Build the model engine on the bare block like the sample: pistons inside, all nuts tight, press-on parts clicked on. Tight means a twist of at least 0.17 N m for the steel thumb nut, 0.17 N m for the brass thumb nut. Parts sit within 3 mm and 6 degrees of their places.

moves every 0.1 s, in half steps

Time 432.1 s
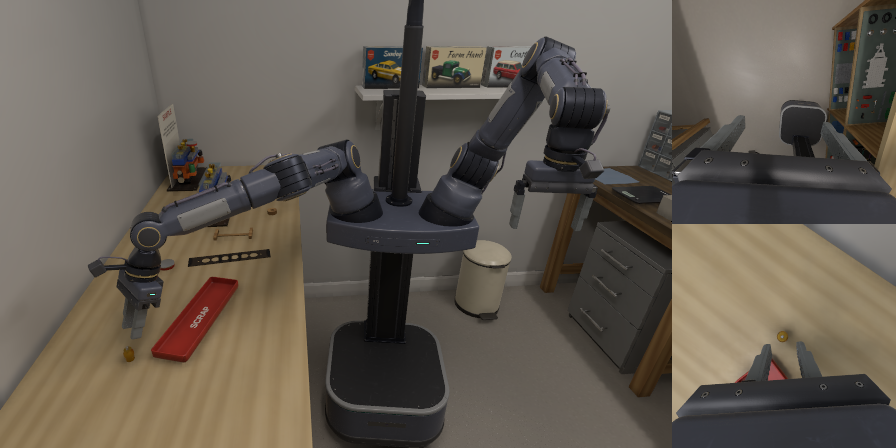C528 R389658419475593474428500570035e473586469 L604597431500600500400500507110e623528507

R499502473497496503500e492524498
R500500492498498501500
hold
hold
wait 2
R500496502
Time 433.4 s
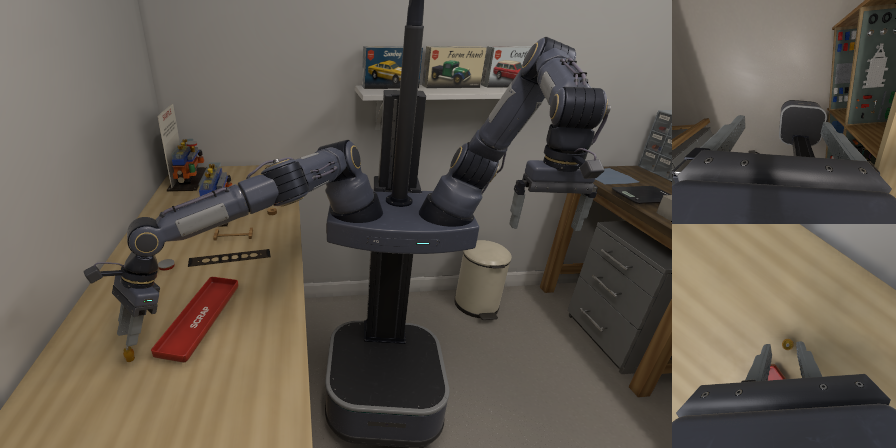C528 R388660416475593473427500569035e471589469 L604597431500600500400500507110e623528507

R485542501
R494542500
R500542502
R501536502
R501520504
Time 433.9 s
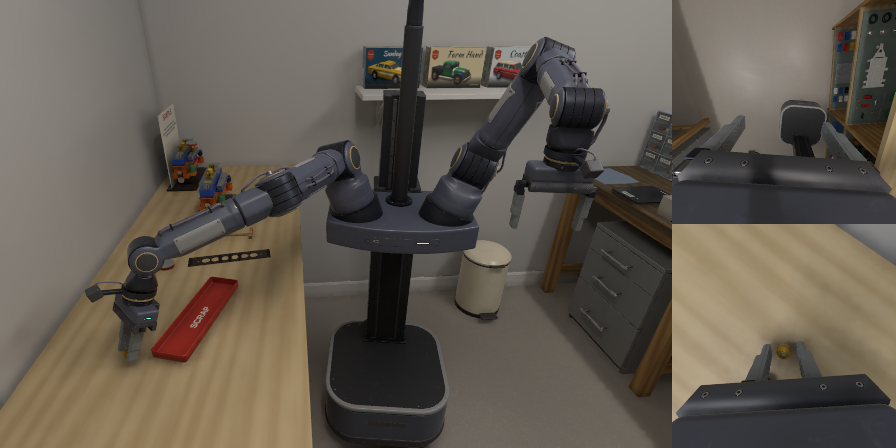C528 R386671416475593473427500569035e467596470 L604597431500600500400500507110e623529507

R501506502
hold
R502496500500500500491
hold
hold
hold
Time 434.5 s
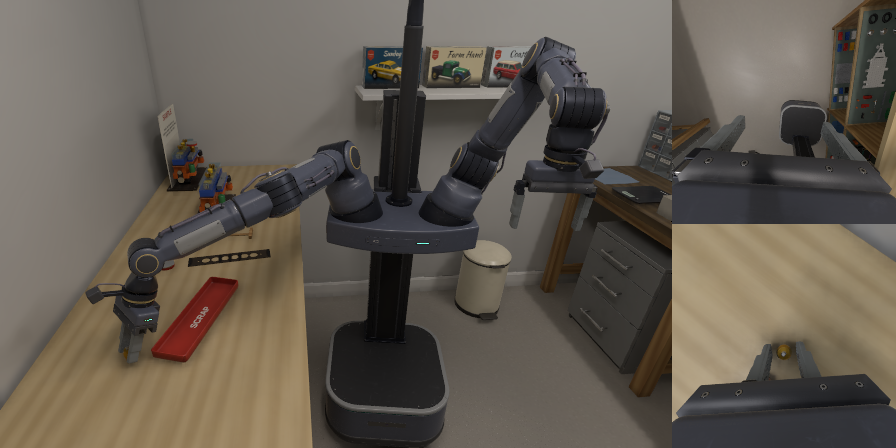C528 R386672416475593473427500569027e467597470 L604597431500600500400500507110e623529507

R501498502500500500491
hold
R501498502500500500492
hold
R501498502500500500492
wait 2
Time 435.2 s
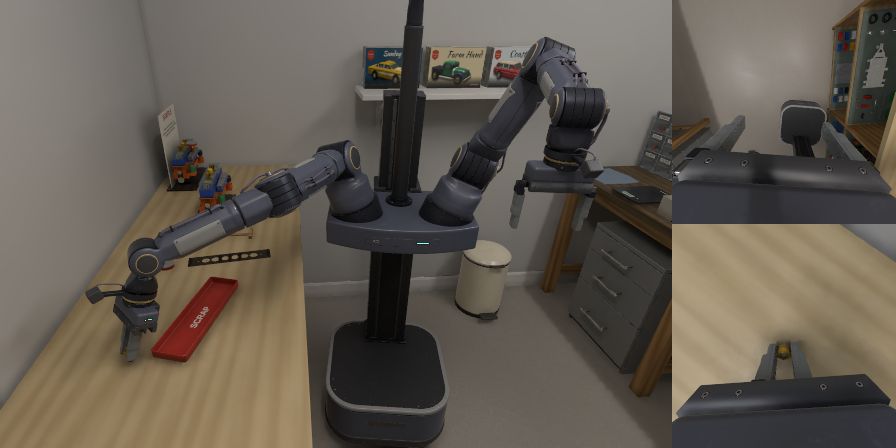C528 R386672416475593473427500569019e467597470 L604597431500600500400500507110e623529507

R502480517500502500500
R503464538500504500500e524468494
R504460567500506502500
R505468594500510500500
R508472607500512500500e529442501
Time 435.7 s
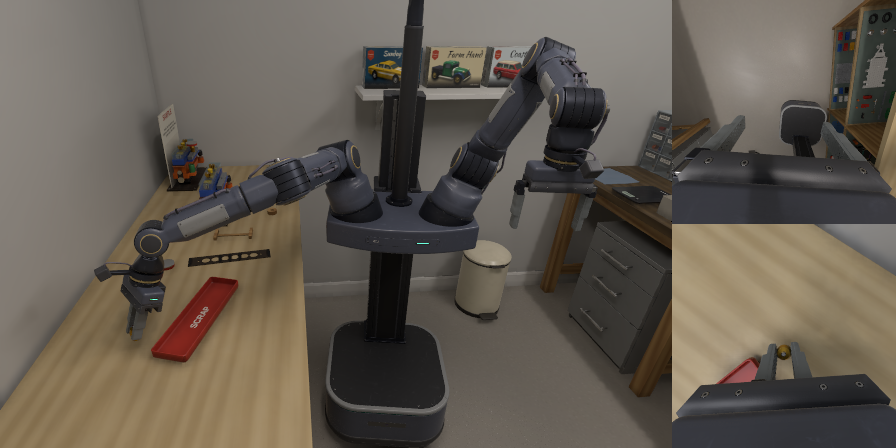C528 R386665429473593474431500572019e473587469 L604597431500600500400500507110e623529507

R508472609500512500500
R506472607500510500500
R506472609502512499500e506448516
R506474609502512499500e504456516
R506472607500512500500e502458517
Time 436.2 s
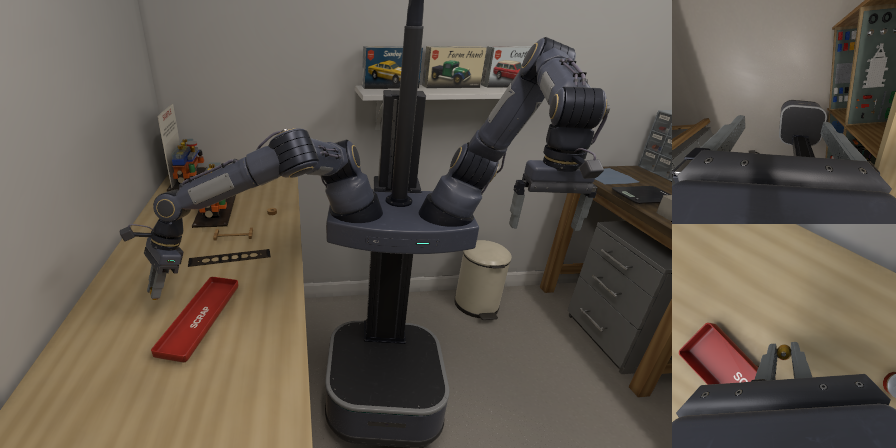C528 R388658457471593477438500579019e476572472 L604597431500600500400500507110e623529506

R504472608500512500500e497456522
R505472611500512500500e492458525
R506472609500510500500e489460526
R506472607500510500500e487462528
R506472609502512500500e486464530
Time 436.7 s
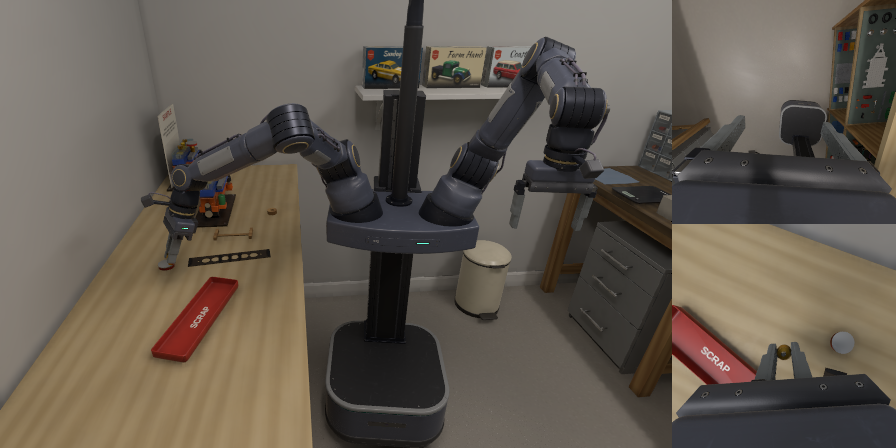C528 R389651485468592479447501585019e474560479 L604597431500600500400500507110e623528506

R506472609502512500500e482468533
R505472611500512500500e479470534
R504472606500512498500e477472533
R506472609500512498500e475474535
R505472611500512500500e474474539
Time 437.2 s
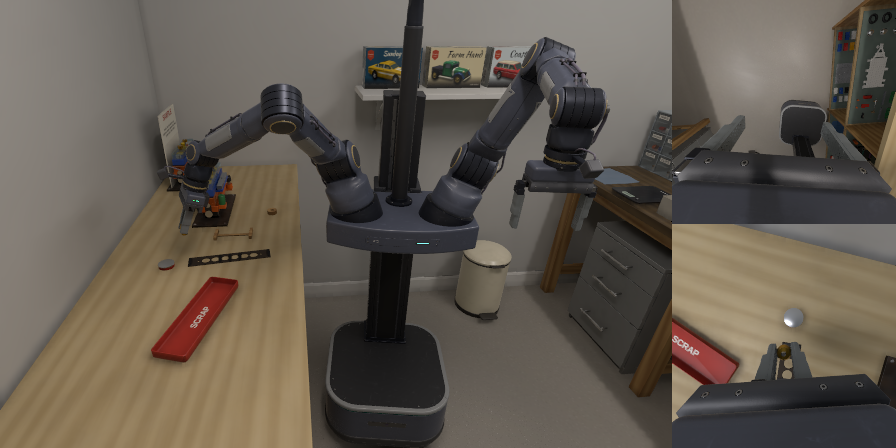C528 R390644513467593483456501590019e468552489 L604597431500600500400500507110e623529506

R505472611500512500500e471478540
R506472609500510500500e469480542
R508472609502510500500e469482544
R506474607500512500500e470484544
R506472607500512500500e468486548
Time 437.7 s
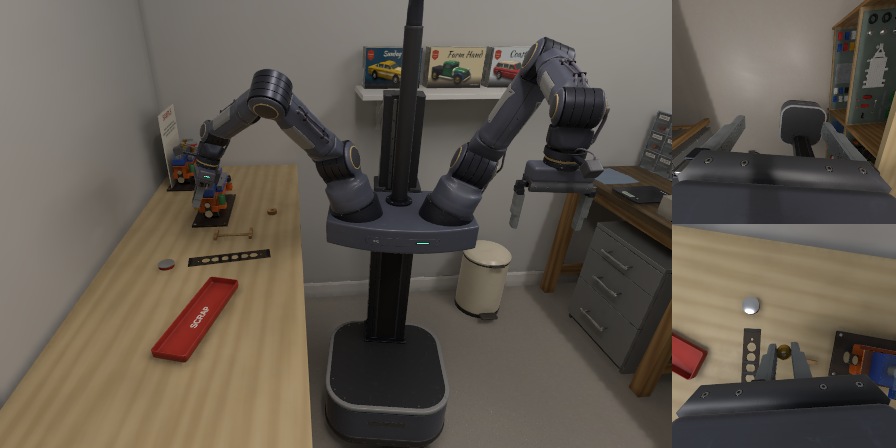C528 R391637541465593487465500594019e460546500 L604597431500600500400500507110e623529506

R506472609500512500500e467488551
R506472607500512500500e467490551
R508474609500512500500e466494555
R506474607502512500500e468496556
R505474611502512500500e467498560
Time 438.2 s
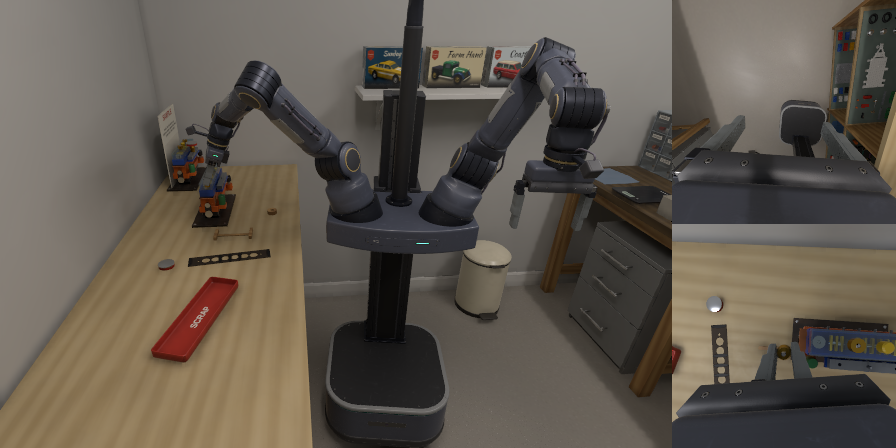C528 R392630570464593491476500597019e451544515 L604597431500600500400500507110e623529506

R506474609500512500500e464504561
R508478609500512500500e462510561
R508490609500512500500e455520563
R505504602500510500500e454530563
R505514586502508500500e458532553
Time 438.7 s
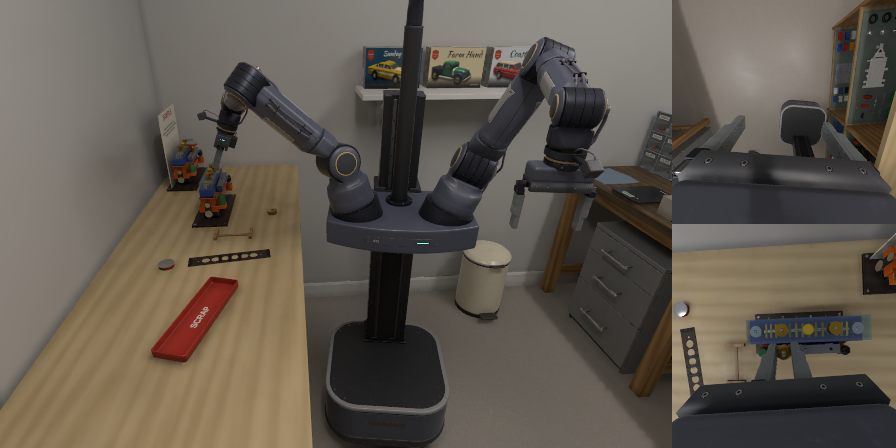C528 R393627597463593494486501599019e440548532 L604597431500600500400500507110e623529506

R506516559502506500500e470526536
R505510530
R503504511
hold
hold
hold
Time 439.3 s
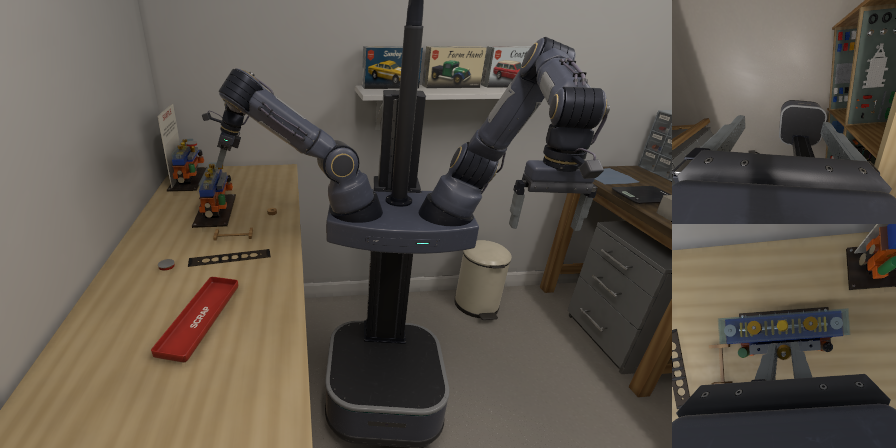C528 R394629605463593496488500599019e436551536 L604597431500600500400500507110e623529506

R502516500
R500534500
R502538500
R502532500
R502524500
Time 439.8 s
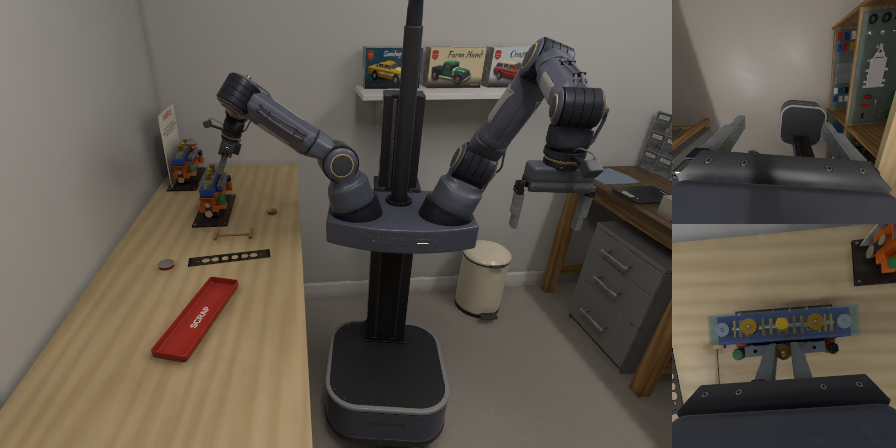C528 R394636605463593496488500599019e434554537 L604597431500600500400500507110e623529506

R502520500
hold
hold
hold
R502508500
R502514500
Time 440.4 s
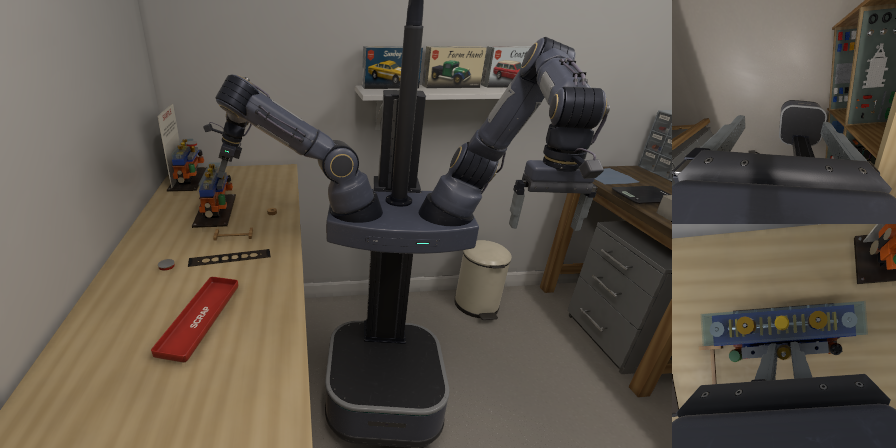C528 R394639605463593496488500599019e433555537 L604597431500600500400500507110e623529506

R502522500
R502526500e487520501
R502526500499500498500
R502526500
hold
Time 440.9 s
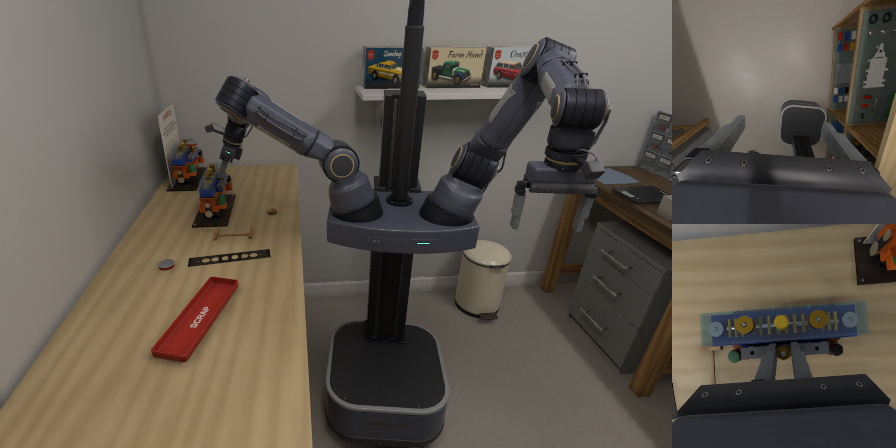C528 R394640605461592495488500599019e432556538 L604597431500600500400500507110e623529506

hold
hold
R502510500
R502500500
R502498500
R502498500500500498510
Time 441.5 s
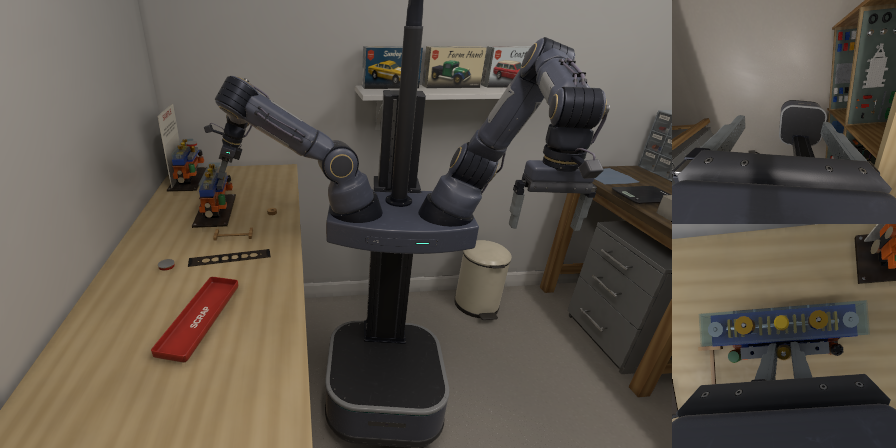C528 R394640605462593496488500599019e432556538 L604597431500600500400500507110e623529506

hold
hold
hold
hold
hold
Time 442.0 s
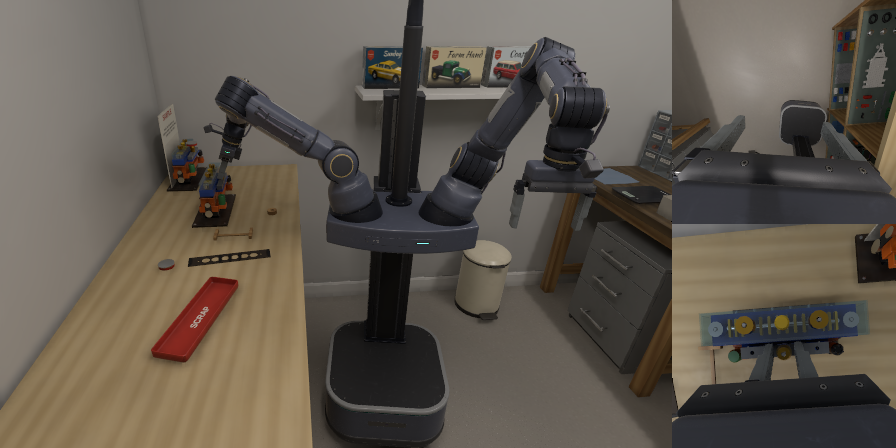C528 R394640605463593496488500599029e432556537 L604597431500600500400500507110e623529506

R501494502
R501474502
R500450500500500500532
R500424494e528466486
R499408481e537460476
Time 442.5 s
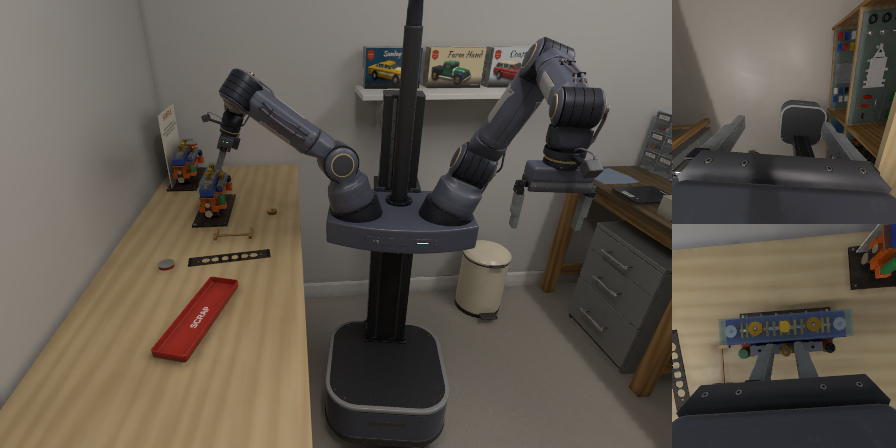C528 R393630604463593496488500599029e436551536 L604597431500600500400500507110e623529506

R492430449499500496500e540464456
R485462418500500490500e536478439
R478486400501500488500e530492427
R478498398501500488500e524504428
R480508398501500488500e519514431
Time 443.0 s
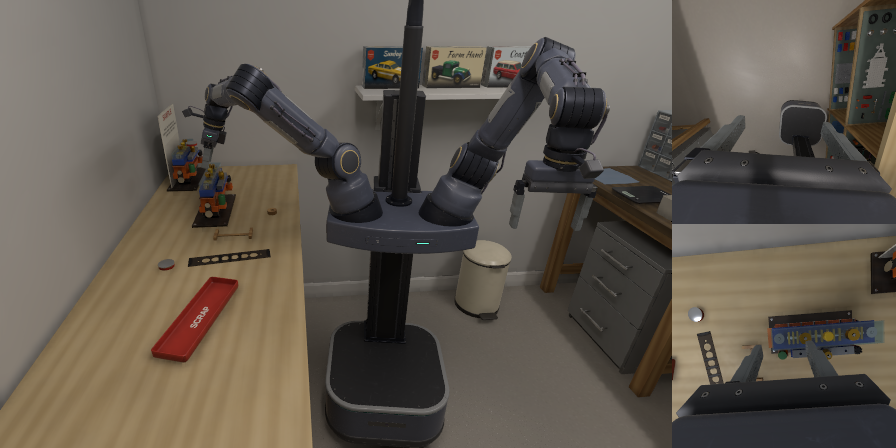C528 R389620584471596497489500599061e445546520 L604597431500600500400500507110e623529506

R480518398501500488500e514522434
R481530401501500488500e510528436
R481540403500500490500e506534442
R481548409499500489500e503538447
R483554411499500489500e501540453
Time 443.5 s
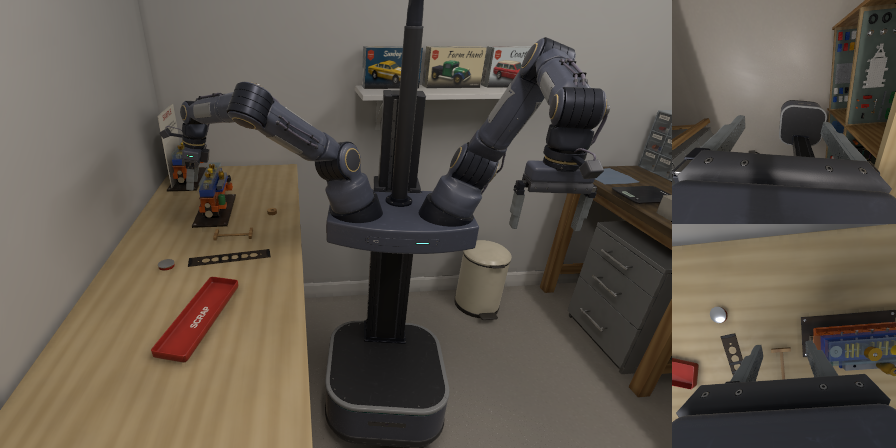C528 R384630555482598498489500599061e448554504 L604597431500600500400500507110e623529506

R483556411500500490500e501542455
R482556413500500490500e502544457
R483558411500500490500e499546461
R484556416500500492500e499546465
R484556414500500492500e498548467
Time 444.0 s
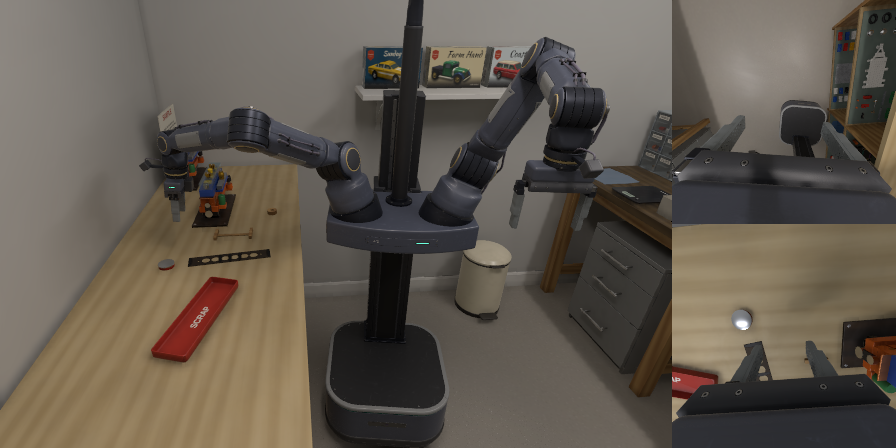C528 R379646531491600499489500599061e448566493 L604597431500600500400500507110e623529506

R484554414500500490500e497550472
R482554415500500490500e496552476
R483552419500500492500e494548482
R488544433500500494500e493542486
R493530455499500496500
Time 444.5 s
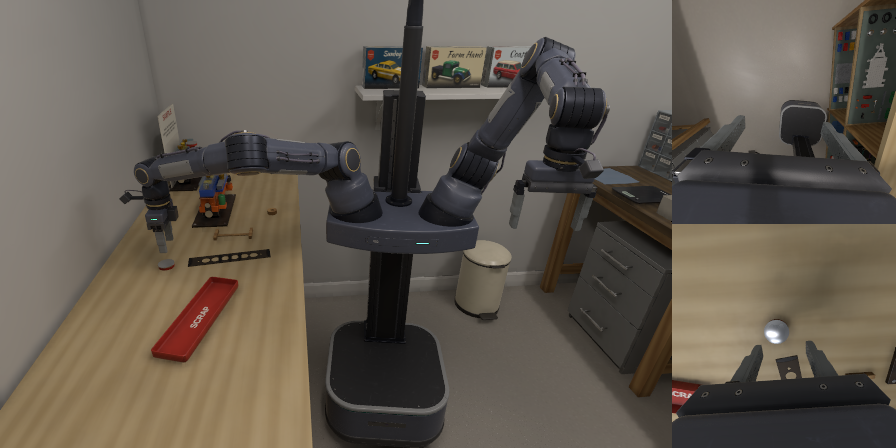C528 R375660511499600500489500599061e447579487 L604597431500600500400500507110e623529506

R498514477
R500502494
hold
hold
R498516501
R496534501500498500500
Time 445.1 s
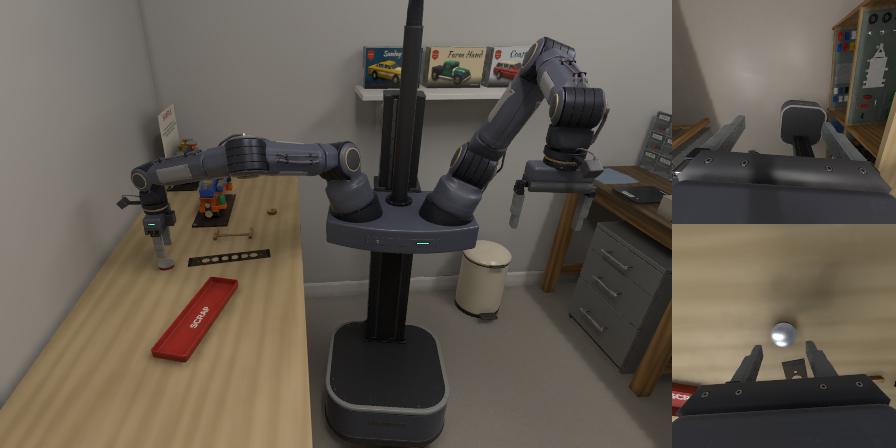C528 R374662509500600500489500599061e446581487 L604597431500600500400500507110e623529506

R496544501
R498542501
R500538502
R501530502e497524497
R501518502
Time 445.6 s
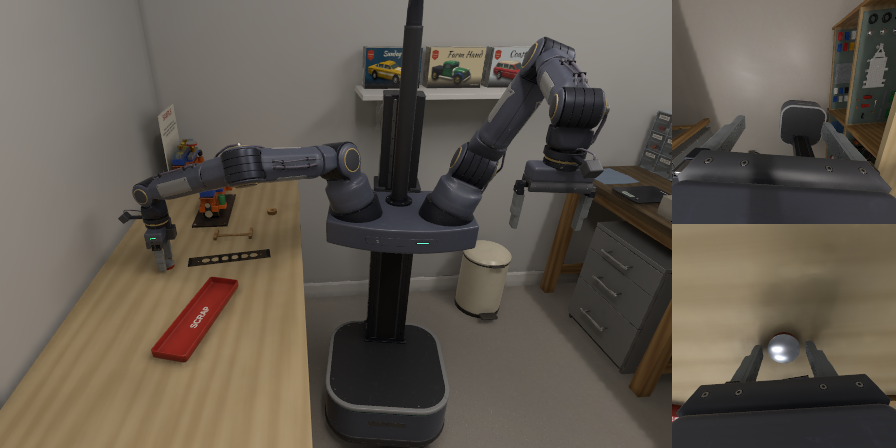C528 R373673509500600500489500599061e444587487 L604597431500600500400500507110e623529506

hold
hold
R502496500500500500491
hold
hold
hold
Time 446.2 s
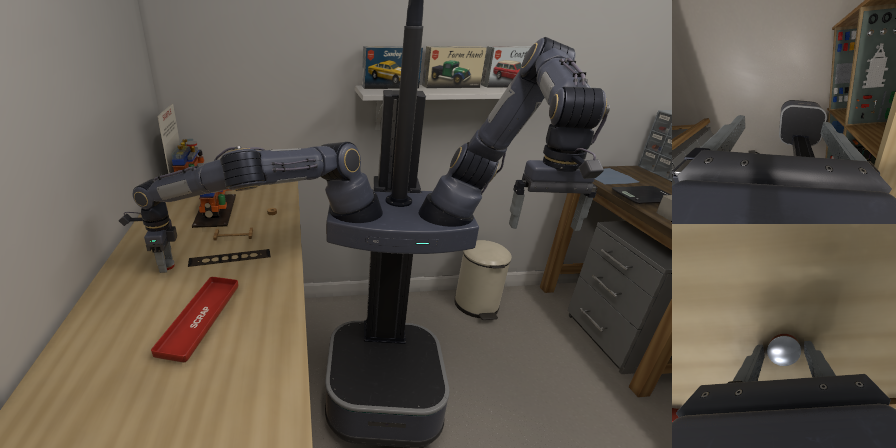C528 R373674508500600500489500599052e443588487 L604597431500600500400500507110e623529506

R501498502500500500491
hold
R503498503500500500491
hold
hold
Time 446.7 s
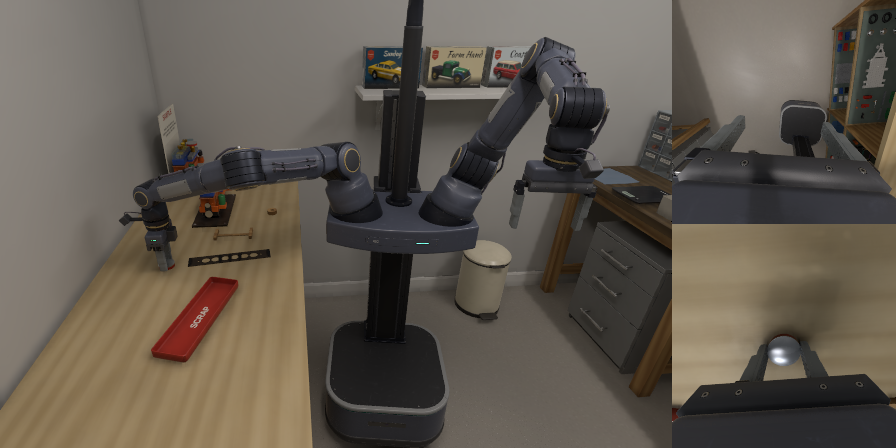C528 R373674509500600500489500599045e444588487 L604597431500600500400500507110e623529506

hold
R503478511
R508458527
R513442555
R520438577e498458516
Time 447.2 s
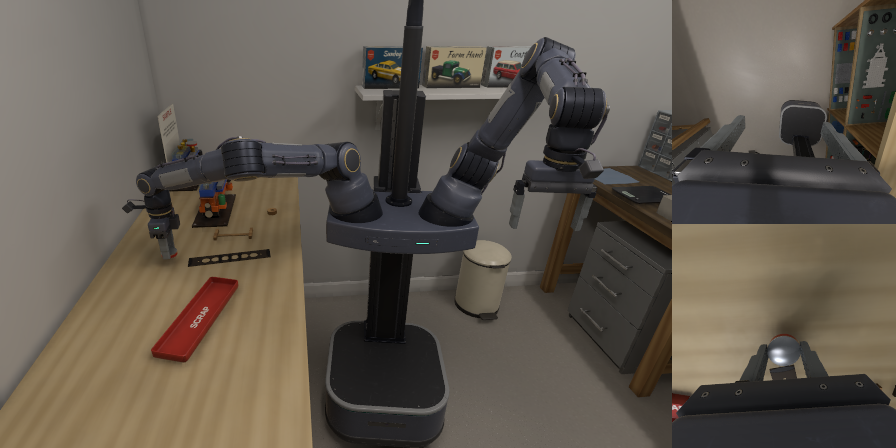C528 R375665516500600500489500599045e444583488 L604597431500600500400500507110e623529506

R521438588e495460521
R521440588e494460525
R521440590e492458531
R521438588e492460533
R521440588e491462535
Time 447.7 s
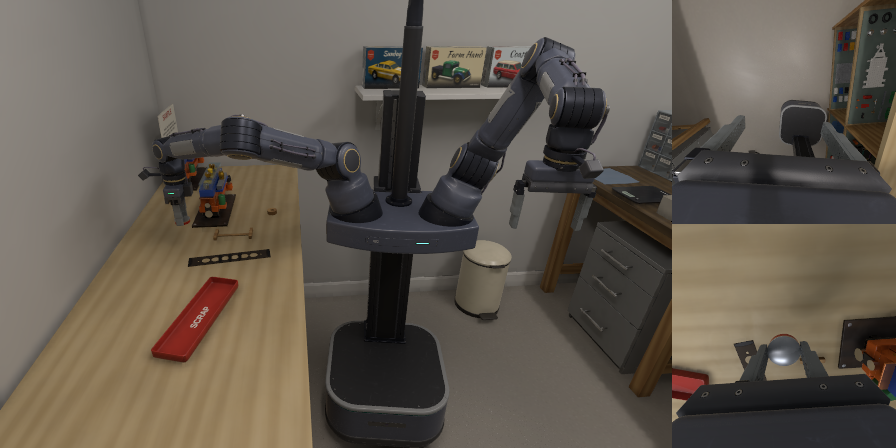C528 R380649539500600500488500599045e442571496 L604597431500600500400500507110e623529506

R523440590e491464537
R523440590e490468539
R521440588e489470543
R521444590e486472546
R524448595e484476549
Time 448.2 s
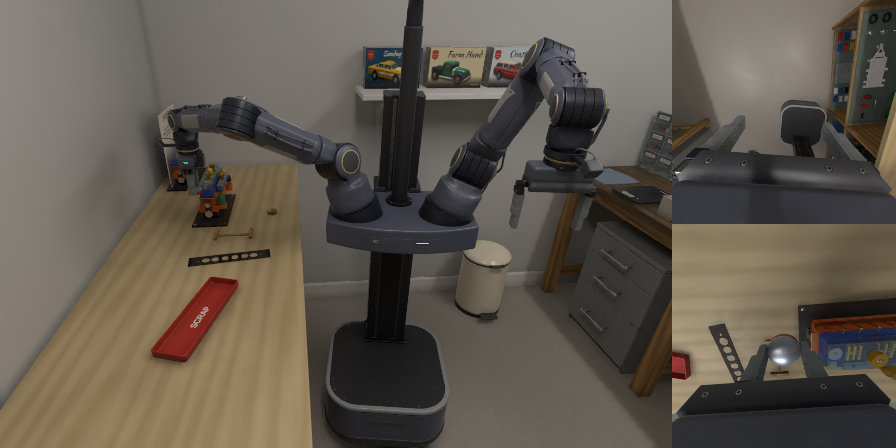C528 R385634563500600500488500599045e439563507 L604597431500600500400500507110e623529506

R525458599e481482553
R524466601e479488559
R523476605e476494562
R526484603e473500566
R527490606e473506567
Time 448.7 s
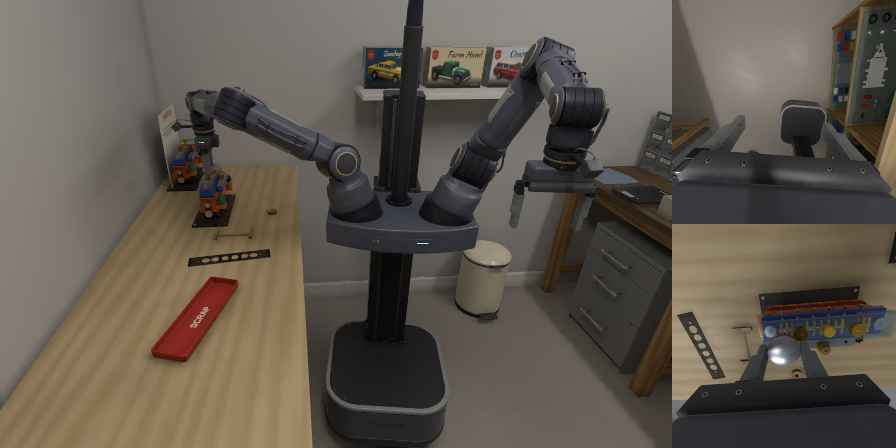C528 R390628587500600500488500599045e433560522 L604597431500600500400500507110e623529506

R524496601e475512568
R519500581e480512557
R516500562e485510544
R510498533
hold
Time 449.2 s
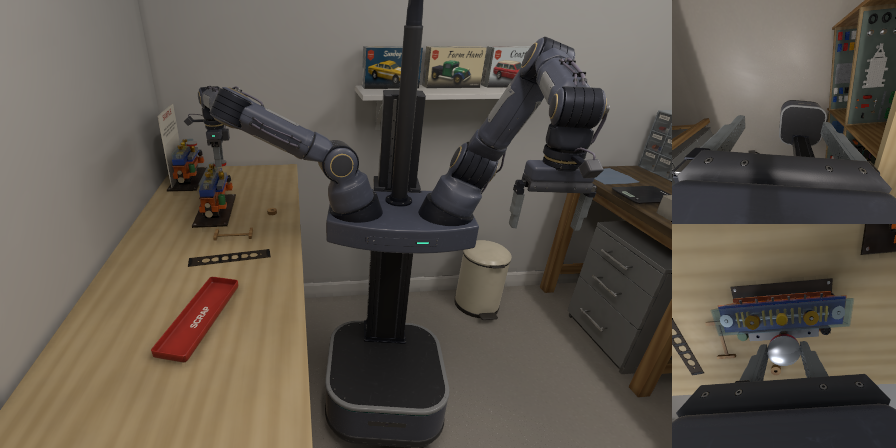C528 R395628605500600500488500599045e429562536 L604597431500600500400500507110e623529506

R502498500
hold
hold
hold
R502500500
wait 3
R502514500
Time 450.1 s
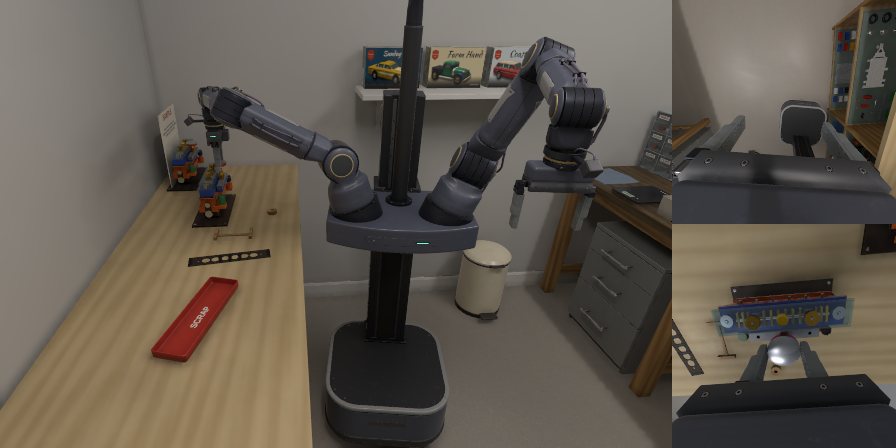C528 R394628605500600500488500599045e429562535 L604597431500600500400500507110e623529506

R502528500
R502530500
R501520502
R501510502
hold
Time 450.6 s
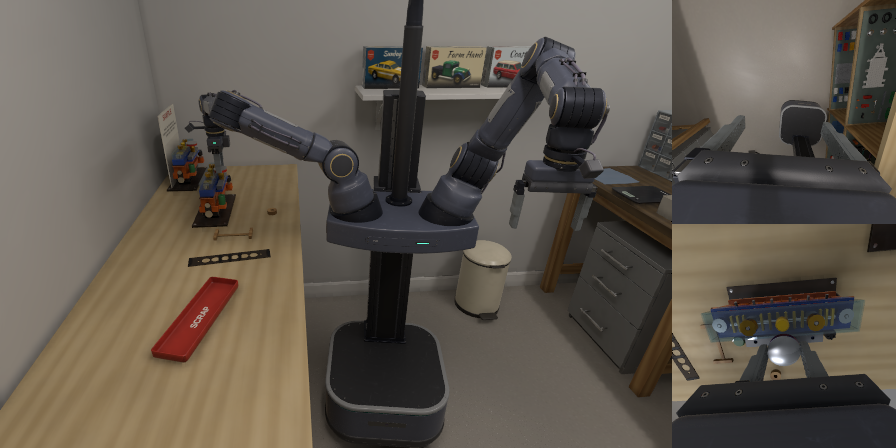C528 R394634605500600500489500599045e427564535 L604597431500600500400500507110e623529506

hold
R504508501
R504516501
R502522500
R502528500
R502528500
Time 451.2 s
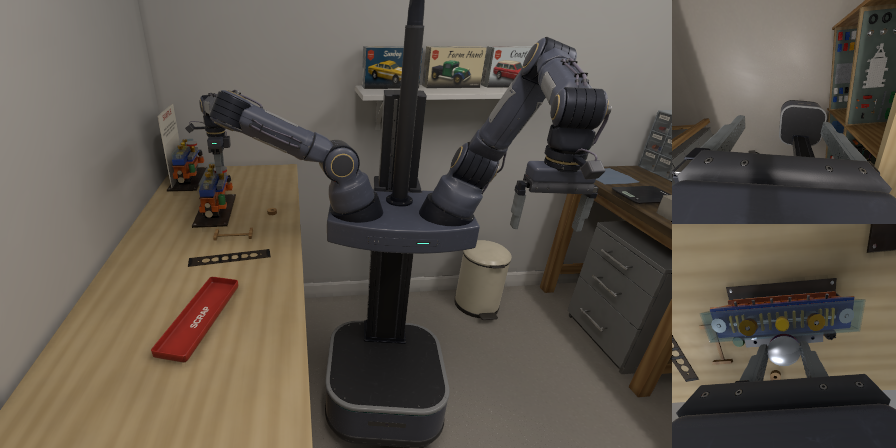C528 R394634605499600500489500599045e427564535 L604597430500600500400500507110e623528506

hold
hold
R502514500
R502502500e499506498
R502500500
R502498500498500500510
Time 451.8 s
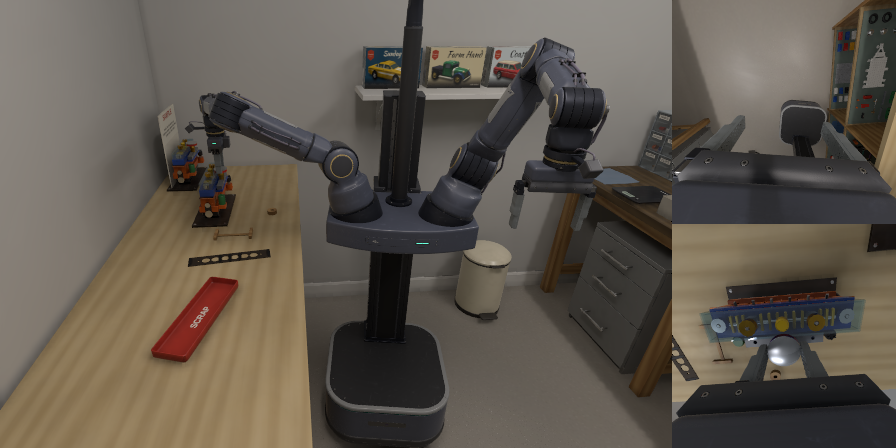C528 R394634605500600500489500599045e427565535 L604597431500600500400500507110e623529506

hold
R502500500500500500500
R502500500
hold
hold
R503494503
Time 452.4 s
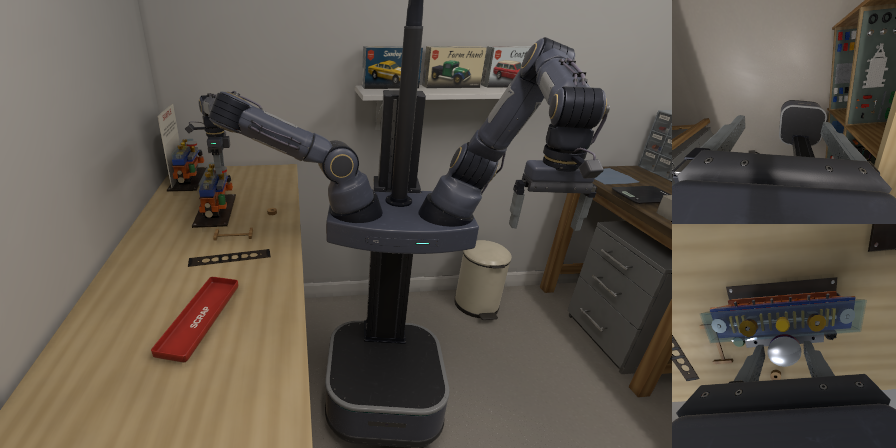C528 R394634605500600500489500599055e427565535 L604597431500600500400500507110e623529506

R501478502
R503456503500500500525
R512434503
R526420502e521462499
R544420505e526460496
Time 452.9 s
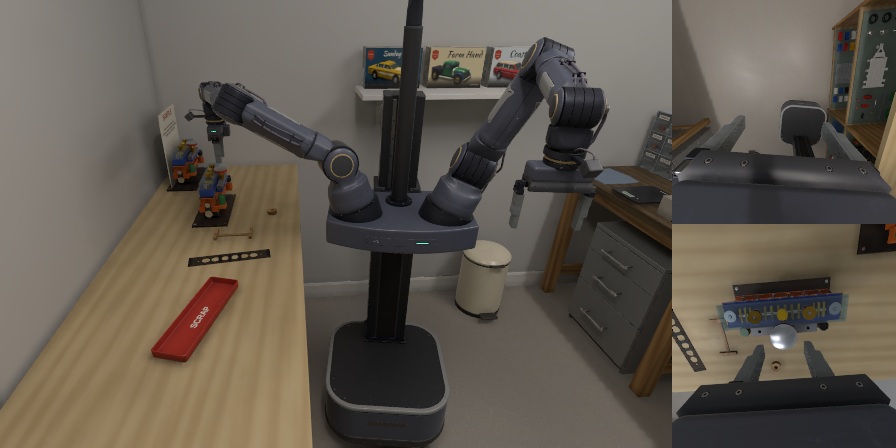C528 R397621605500600500489500599062e431559535 L604597431500600500400500507110e623529506

R554428507e530458495
R550446506e527464499
R538464505e519476499
R522482503
hold
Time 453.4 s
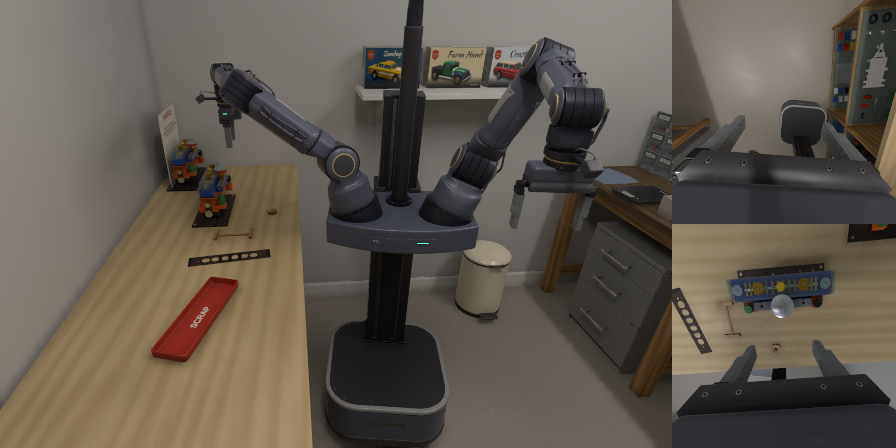C528 R407609606500600500489500599080e437551534 L604597431500600500400500507110e623529506

hold
hold
hold
hold
hold
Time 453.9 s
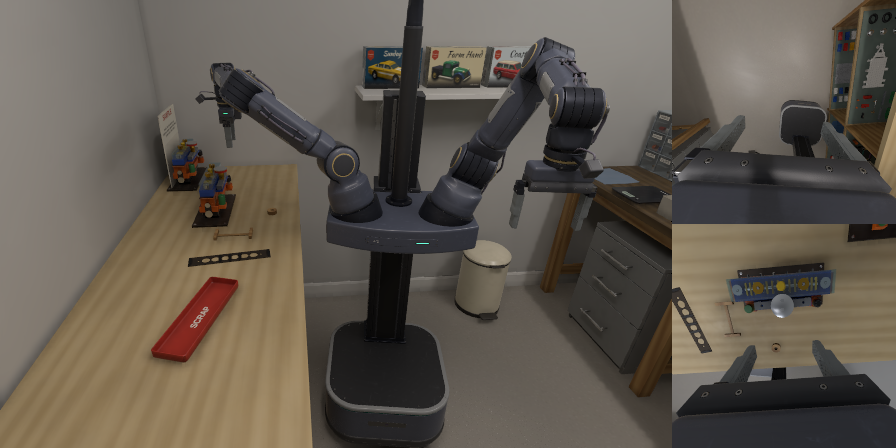C528 R407609606500600500489500599080e437551534 L604597431500600500400500507110e623529506

hold
hold
hold
hold
hold
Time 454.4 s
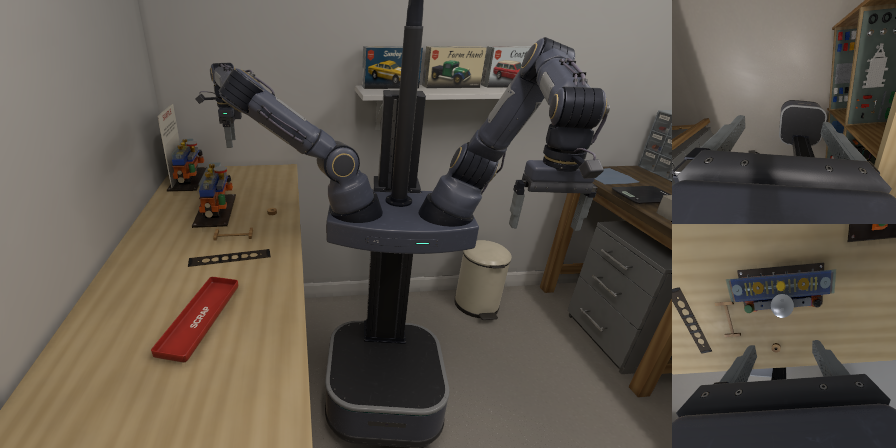C528 R407609606500600500489500599080e437551534 L604597431500600500400500507110e623529506

done
